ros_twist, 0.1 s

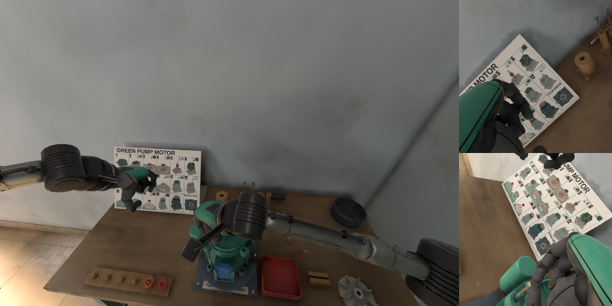R 335 102 256, -3 12 -99, 71 70 7, 0, tips 18 35 106, 19 54 108, 7 44 67, -10 41 59, -21 40 54. L 388 280 317, 1 -1 -100, -99 15 -1, 21, tips 17 -22 106, 17 -72 107, 7 -43 74, -10 -40 66, -21 -39 60. Base. Camera 98 10 692, 82 9 -57, 11 -99 0

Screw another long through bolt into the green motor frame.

right_twist: {linear: {x: 0.001, y: 0.001, z: -0.012}, angular: {x: 0.00, y: 0.00, z: 0.00}}
right_gripper: {position: 0.000}
right_thumb: {thumb_x: 0.000, thumb_y: 0.000, thumb_z: 0.000}
right_index: {index_x: 0.000, index_y: 0.000, index_z: 0.000}
right_middle: {middle_x: 0.000, middle_y: 0.000, middle_z: 0.000}
right_ring: {ring_x: 0.000, ring_y: 0.000, ring_z: 0.000}
right_little: {little_x: 0.000, little_y: 0.000, little_z: 0.000}
left_twist: {linear: {x: 0.000, y: 0.000, z: 0.000}, angular: {x: 0.00, y: 0.00, z: 0.00}}
left_gripper: {position: 0.021}
left_thumb: {thumb_x: 0.000, thumb_y: 0.000, thumb_z: 0.000}
left_index: {index_x: 0.000, index_y: 0.000, index_z: 0.000}
left_middle: {middle_x: 0.000, middle_y: 0.000, middle_z: 0.000}
left_ring: {ring_x: 0.000, ring_y: 0.000, ring_z: 0.000}
left_little: {little_x: 0.000, little_y: 0.000, little_z: 0.000}
cmd_vel: {linear: {x: 0.000, y: 0.000}, angular: {z: 0.00}}
